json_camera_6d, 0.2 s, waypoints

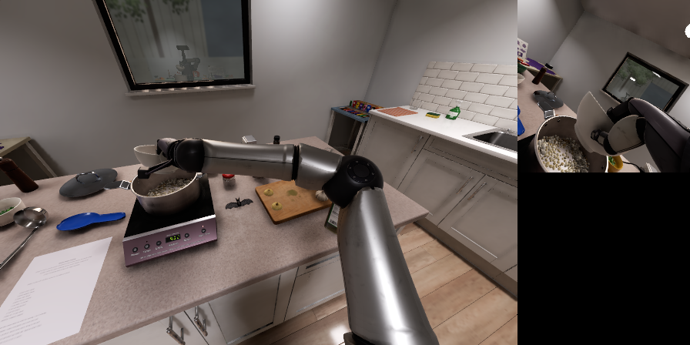R -272 -28 488, -53 50 68, -42 -86 30, 0, tips 14 32 103, 18 44 104, 5 41 102, -9 41 100. Base. Head -19 35. Camera 1464, 0 -81 -58
{"arm": {"position": [-0.272, -0.028, 0.488], "rotation": [-0.736, 0.125, -0.665, -0.417, -0.858, 0.300], "gripper": 0.000, "thumb": [0.014, 0.032, 0.103], "index": [0.018, 0.044, 0.104], "middle": [0.005, 0.041, 0.102], "ring": [-0.009, 0.041, 0.100]}, "base": [0.000, 0.000, 0.000], "head": [-0.328, 0.618]}

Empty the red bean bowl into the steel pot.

{"arm": {"position": [-0.339, -0.004, 0.477], "rotation": [-0.693, 0.125, -0.710, -0.436, -0.857, 0.274], "gripper": 0.000, "thumb": [0.014, 0.065, 0.082], "index": [0.016, 0.024, 0.093], "middle": [0.004, 0.030, 0.095], "ring": [-0.009, 0.035, 0.097]}, "base": [0.000, 0.000, 0.000], "head": [-0.327, 0.618]}
